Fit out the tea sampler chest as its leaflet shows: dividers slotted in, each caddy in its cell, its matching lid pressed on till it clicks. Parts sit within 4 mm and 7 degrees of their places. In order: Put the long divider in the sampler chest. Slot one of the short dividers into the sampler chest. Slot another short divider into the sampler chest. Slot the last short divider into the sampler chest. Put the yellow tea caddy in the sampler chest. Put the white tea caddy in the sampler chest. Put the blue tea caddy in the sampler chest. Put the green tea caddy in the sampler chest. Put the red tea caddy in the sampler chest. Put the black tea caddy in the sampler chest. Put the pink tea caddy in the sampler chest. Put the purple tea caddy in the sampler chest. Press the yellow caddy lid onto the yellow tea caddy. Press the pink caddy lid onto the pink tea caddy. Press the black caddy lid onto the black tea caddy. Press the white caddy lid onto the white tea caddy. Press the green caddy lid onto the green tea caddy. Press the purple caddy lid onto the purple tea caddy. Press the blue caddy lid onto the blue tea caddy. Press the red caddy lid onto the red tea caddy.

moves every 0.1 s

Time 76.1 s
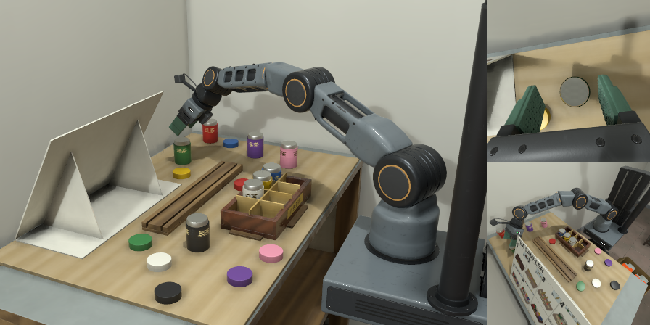C522 R455634643441576526541501591070e540585566

R490506510501503500500
hold
hold
hold
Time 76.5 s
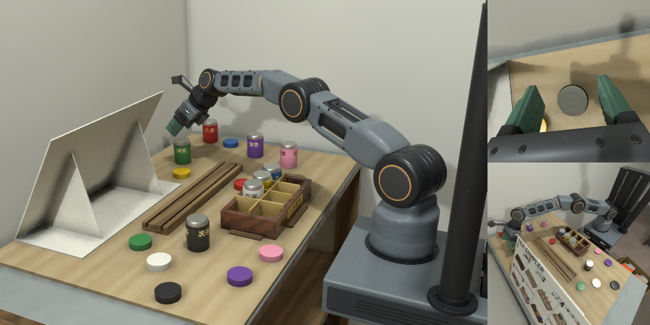C522 R453635645441576528543500590070e538592567

R501509499
R501517499
R501522499
R500521500500500500493
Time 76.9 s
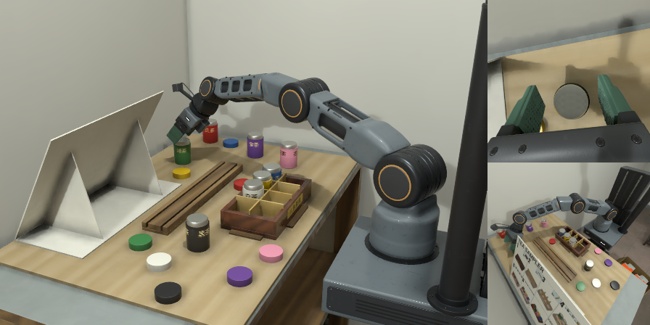C522 R453642644441576528543500591070e538592567

R500516500
R500510500
hold
hold
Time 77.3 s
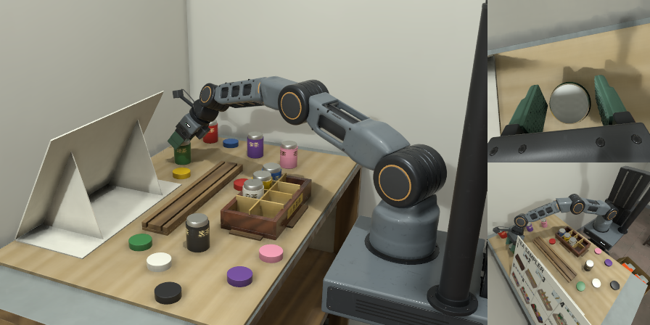C522 R453646644441576528543500591063e538593568

hold
R500500500500500500478
hold
hold
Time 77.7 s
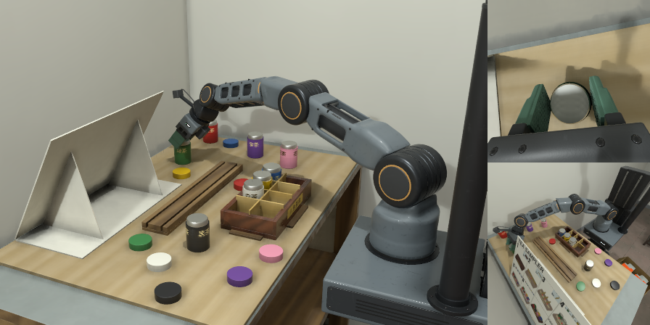C522 R453646644441576528542500591051e538593568

hold
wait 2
R500494500
R501487498500499500500
R506473487500496500500
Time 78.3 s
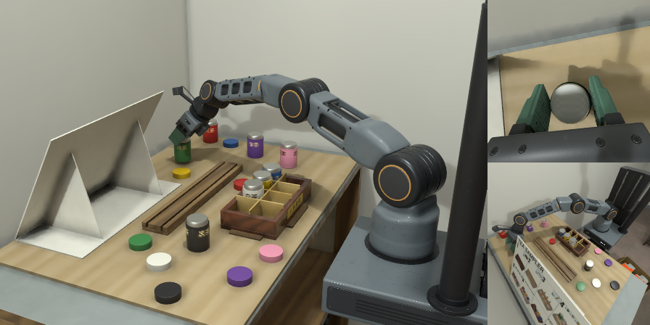C522 R454643644441576527541500591051e538592567

R512463474500492500500
R518461459500487500500
R522470449500482500500
R524478444500479500500
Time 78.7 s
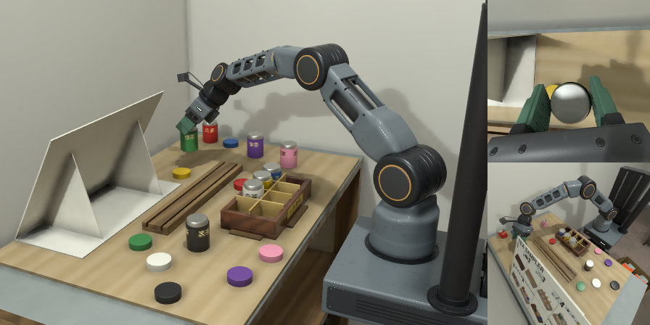C522 R461628626436576515522499597051e545570559

R526482442500478500500
R526486441499478499500
R526489440499477499500
R527491440500477500500
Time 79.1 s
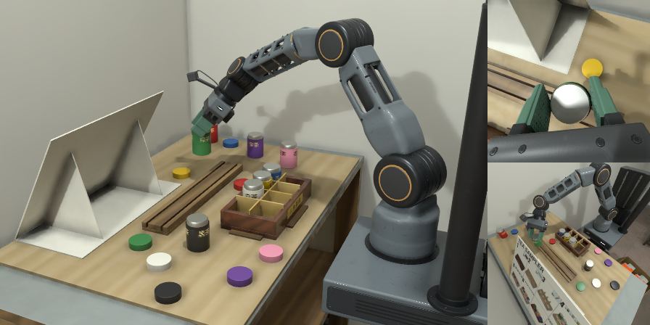C522 R470623604435576497495500600051e555555547

R527493439500477500500
R528494439500477499500
R528496439499477499500
R528497440499476500500
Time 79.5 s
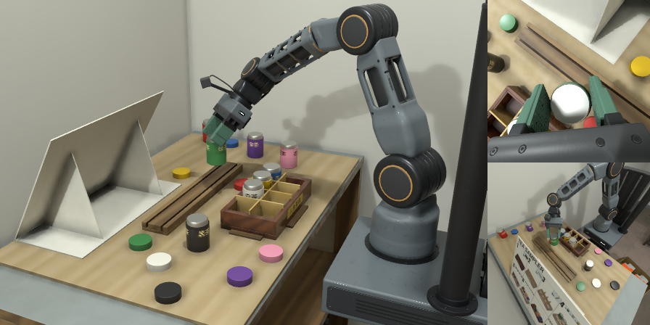C522 R483621576440576474460500592051e565546535

R528498440499476500500
R528500439500477499500
R529502439500477499500
R528505441500479500500
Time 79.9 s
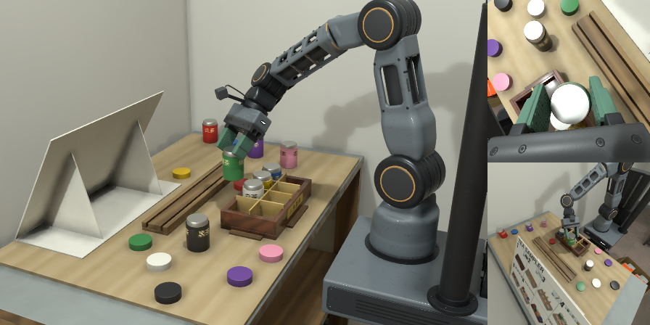C522 R494621551452576457433499574051e573541525

R525508448499482500500
R516515467499488499500
R507519488
R501514499
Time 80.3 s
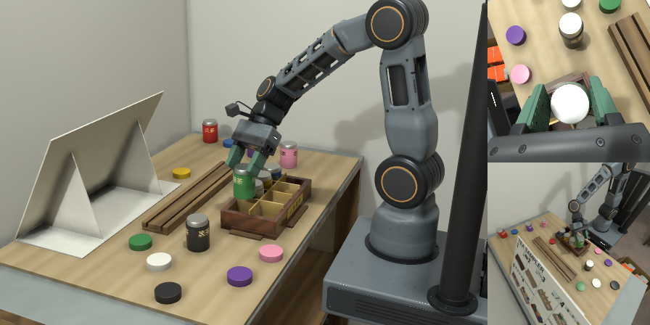C522 R500627540459576450423500564051e575540521

R500505500
hold
hold
R499505501
R498509501
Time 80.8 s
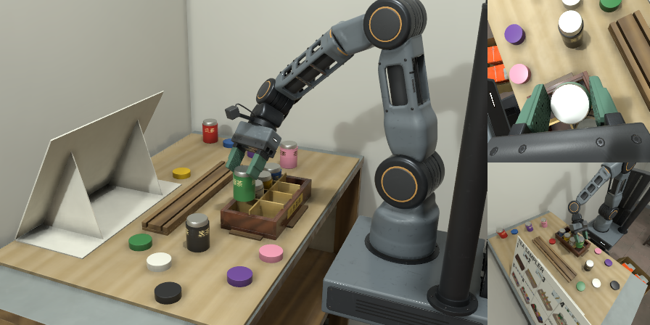C522 R500628540459576450423500564051e574540522

R498512501
R500512501
R501516500
R500520500
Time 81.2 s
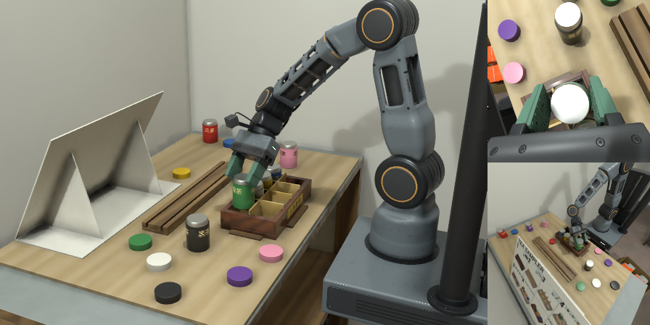C522 R499634540459576450423500564051e571541524

R499521500
R500519501
R501514501
R501510500
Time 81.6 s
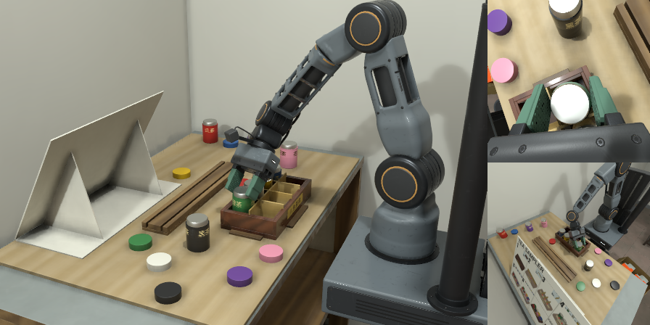C522 R499642540459576450423501564051e567543528

R500505500
hold
hold
R500500500
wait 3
R500500500500500500514
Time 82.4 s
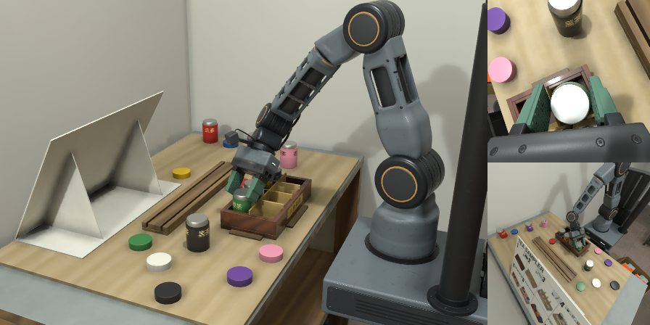C522 R499643540459576450423500564051e566543528

R500500500500500500506
hold
hold
hold
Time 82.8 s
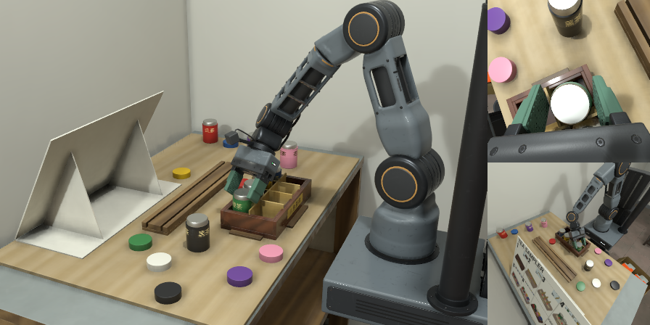C522 R499643540459576450423501564057e566543528

hold
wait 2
R500487500
R498473500499500501513
R487461500492500507500
